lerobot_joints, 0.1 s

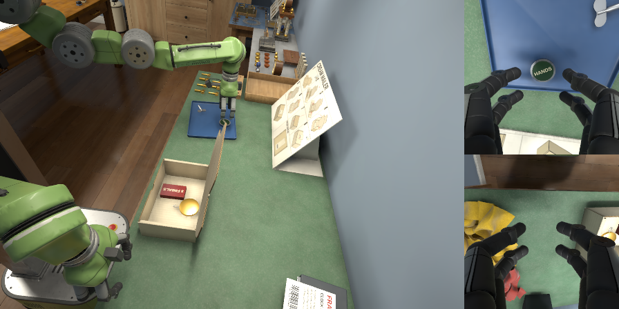R joints 21 -23 97 40 71 -149 -47, 472 -305 954, 7 15 -99, -2 99 14, 40, tips 19 -28 147, 18 28 147, -18 28 147, -18 -28 147. L joints 18 42 33 21 40 -118 -58, 649 378 894, 1 0 -100, -16 99 0, 55, tips 18 35 146, 18 -35 146, -18 -35 146, -18 35 146. Torso joints 693. Base. Camera 661 -483 1495, 4 71 -70, 99 7 12
{"right_j1.pos": 21.1, "right_j2.pos": -23.0, "right_j3.pos": 96.7, "right_j4.pos": 40.4, "right_j5.pos": 70.8, "right_j6.pos": -148.8, "right_j7.pos": -47.3, "right_grip.pos": 32, "right_thumb_x.pos": 18.6, "right_thumb_y.pos": -28.3, "right_thumb_z.pos": 146.9, "right_index_x.pos": 18.4, "right_index_y.pos": 27.9, "right_index_z.pos": 146.9, "right_middle_x.pos": -18.4, "right_middle_y.pos": 28.2, "right_middle_z.pos": 147.0, "right_ring_x.pos": -18.4, "right_ring_y.pos": -28.1, "right_ring_z.pos": 146.8, "left_j1.pos": 17.6, "left_j2.pos": 42.5, "left_j3.pos": 32.8, "left_j4.pos": 21.3, "left_j5.pos": 40.0, "left_j6.pos": -118.3, "left_j7.pos": -58.5, "left_grip.pos": 44, "left_thumb_x.pos": 18.4, "left_thumb_y.pos": 35.4, "left_thumb_z.pos": 146.4, "left_index_x.pos": 18.4, "left_index_y.pos": -35.5, "left_index_z.pos": 146.0, "left_middle_x.pos": -18.4, "left_middle_y.pos": -34.7, "left_middle_z.pos": 146.3, "left_ring_x.pos": -18.4, "left_ring_y.pos": 34.8, "left_ring_z.pos": 146.1, "t1.pos": 693.0, "forward.pos": 0.0, "left.pos": 0.0, "turn_left.pos": 0.0}

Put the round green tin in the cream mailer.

{"right_j1.pos": 21.1, "right_j2.pos": -22.9, "right_j3.pos": 96.6, "right_j4.pos": 40.4, "right_j5.pos": 70.8, "right_j6.pos": -148.7, "right_j7.pos": -47.3, "right_grip.pos": 32, "right_thumb_x.pos": 18.6, "right_thumb_y.pos": -28.4, "right_thumb_z.pos": 146.9, "right_index_x.pos": 18.4, "right_index_y.pos": 28.0, "right_index_z.pos": 146.9, "right_middle_x.pos": -18.4, "right_middle_y.pos": 28.3, "right_middle_z.pos": 146.9, "right_ring_x.pos": -18.4, "right_ring_y.pos": -28.2, "right_ring_z.pos": 146.8, "left_j1.pos": 17.8, "left_j2.pos": 44.9, "left_j3.pos": 27.0, "left_j4.pos": 20.1, "left_j5.pos": 36.7, "left_j6.pos": -112.2, "left_j7.pos": -54.9, "left_grip.pos": 34, "left_thumb_x.pos": 18.4, "left_thumb_y.pos": 31.4, "left_thumb_z.pos": 145.9, "left_index_x.pos": 18.4, "left_index_y.pos": -29.5, "left_index_z.pos": 145.5, "left_middle_x.pos": -18.4, "left_middle_y.pos": -28.8, "left_middle_z.pos": 145.8, "left_ring_x.pos": -18.4, "left_ring_y.pos": 28.9, "left_ring_z.pos": 145.6, "t1.pos": 693.0, "forward.pos": 0.1, "left.pos": 0.0, "turn_left.pos": 0.0}
